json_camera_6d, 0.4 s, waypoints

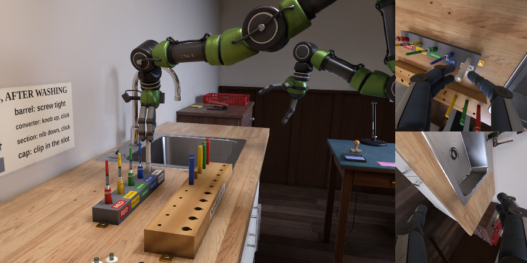R 300 -101 1349, -58 58 57, -53 -80 28, 126, tips 0 -75 146, 12 74 147, -12 74 147. L -146 15 1020, -4 100 -7, 7 8 99, 23, tips 0 20 146, 12 -19 146, -12 -20 147. Base. Camera 365, 2 -98 -20
{"right": {"position": [0.300, -0.101, 1.349], "rotation": [-0.622, 0.139, -0.770, -0.528, -0.801, 0.282], "gripper": 0.126, "thumb": [0.000, -0.075, 0.146], "index": [0.012, 0.074, 0.147], "middle": [-0.012, 0.074, 0.147]}, "left": {"position": [-0.146, 0.015, 1.020], "rotation": [-0.996, -0.038, 0.076, 0.073, 0.077, 0.994], "gripper": 0.023, "thumb": [0.000, 0.020, 0.146], "index": [0.012, -0.019, 0.146], "middle": [-0.012, -0.020, 0.147]}, "base": [0.000, 0.000, 0.000]}

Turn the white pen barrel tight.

{"right": {"position": [0.300, -0.101, 1.349], "rotation": [-0.622, 0.139, -0.770, -0.527, -0.802, 0.281], "gripper": 0.126, "thumb": [0.000, -0.075, 0.146], "index": [0.012, 0.074, 0.147], "middle": [-0.012, 0.074, 0.147]}, "left": {"position": [-0.149, 0.015, 1.021], "rotation": [-0.818, 0.096, -0.568, -0.561, 0.090, 0.823], "gripper": 0.023, "thumb": [0.000, 0.021, 0.146], "index": [0.012, -0.020, 0.146], "middle": [-0.012, -0.020, 0.147]}, "base": [0.000, 0.000, 0.000]}
